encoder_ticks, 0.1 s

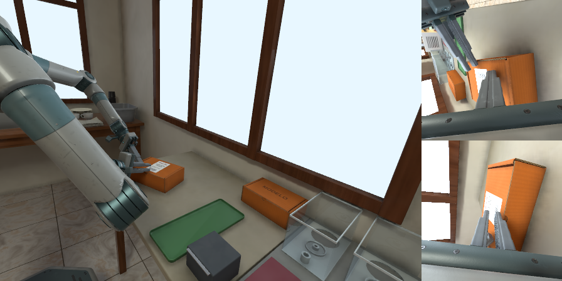R joints 27 36 -85 120 -40 -68 -5, 524 -69 104, 90 26 -35, -34 -10 -94, 13. L joints 78 34 -128 99 18 9 141, 532 15 91, 7 -81 -58, -15 57 -81, 0. Torso joints 814. Base. Camera 72 -896 556, 70 64 -31, 69 -72 7
2353,2460,1077,3415,1595,1277,1994,13,2937,2433,591,3175,2248,2146,3656,0,814,0,0,2048

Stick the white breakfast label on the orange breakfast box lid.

2433,2439,1095,3427,1778,1246,1923,13,2940,2426,582,3172,2251,2146,3661,0,813,0,0,2048
